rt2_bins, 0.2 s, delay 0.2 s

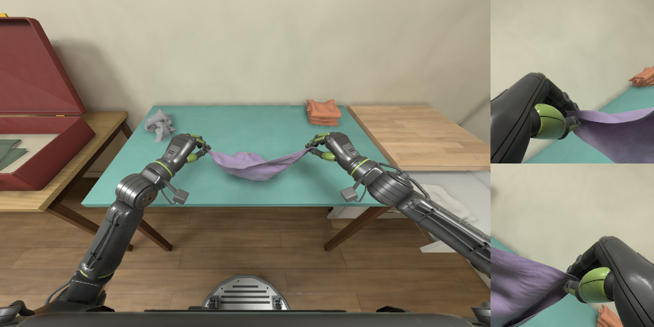R 493 -211 1006, 66 42 -62, 57 26 78, 0, tips 14 42 125, 20 53 126, 4 48 126, -12 47 122, -27 49 109. L 487 127 1005, 67 -40 -63, -58 24 -78, 0, tips 14 -43 124, 21 -52 126, 3 -49 127, -13 -47 122, -28 -49 110. Base. Head 0 48. Camera 100 -1 1364, 67 0 -74, 0 -100 0

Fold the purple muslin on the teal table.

0 136 134 149 125 139 127 255 128 128 128 128 128 128 128 128 128 128 128 128 128 128 128 137 134 150 132 138 126 255 128 128 128 128 128 128 128 128 128 128 128 128 128 128 128 128 128 128 128 128
